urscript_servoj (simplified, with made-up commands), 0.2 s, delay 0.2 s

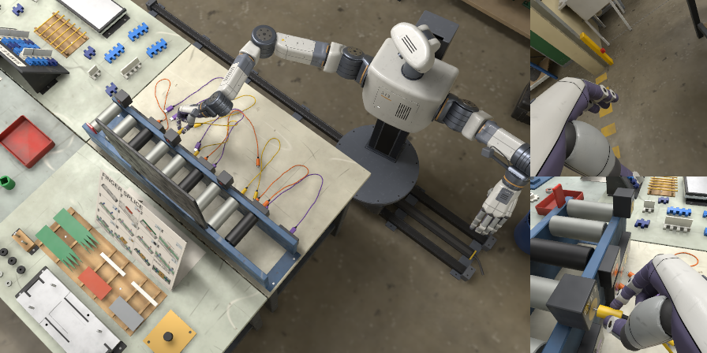R joints 115 73 -111 81 -131 79 -55, 600 -655 176, 57 -13 -81, -21 -98 0, 1, tips 16 35 124, 16 57 125, 7 45 63, -10 43 56, -22 42 51. L joints 129 66 -72 92 91 -110 26, 449 399 417, 0 0 -100, -100 0 0, 96, tips 15 12 123, 21 -106 124, 4 -106 125, -13 -107 122, -28 -104 102. Torso joints 575. Base. Camera 1171 133 1880, -31 -22 -93, -52 85 -3
right: servoj([2.0102, 1.2680, -1.9428, 1.4070, -2.2820, 1.3704, -0.9645])
right: rq_move(254)
right: set_thumb([0.016, 0.035, 0.124])
right: set_index([0.016, 0.057, 0.125])
right: set_middle([0.007, 0.045, 0.063])
right: set_ring([-0.010, 0.043, 0.056])
right: set_little([-0.022, 0.042, 0.051])
left: servoj([2.2436, 1.1516, -1.2521, 1.5995, 1.5925, -1.9147, 0.4545])
left: rq_move(0)
left: set_thumb([0.015, 0.012, 0.123])
left: set_index([0.021, -0.106, 0.124])
left: set_middle([0.004, -0.106, 0.125])
left: set_ring([-0.013, -0.107, 0.122])
left: set_little([-0.028, -0.104, 0.102])
set_torso([0.575])
set_base([0.000, 0.000, 0.0000])

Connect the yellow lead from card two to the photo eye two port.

right: servoj([2.0391, 1.2171, -2.0130, 1.3632, -2.2577, 1.3717, -0.9150])
right: rq_move(255)
right: set_thumb([0.021, 0.071, 0.106])
right: set_index([0.024, 0.021, 0.104])
right: set_middle([0.007, 0.044, 0.063])
right: set_ring([-0.010, 0.044, 0.055])
right: set_little([-0.021, 0.041, 0.052])
left: servoj([2.2411, 1.1467, -1.2543, 1.5929, 1.5899, -1.9123, 0.4523])
set_base([0.000, 0.000, 0.0004])
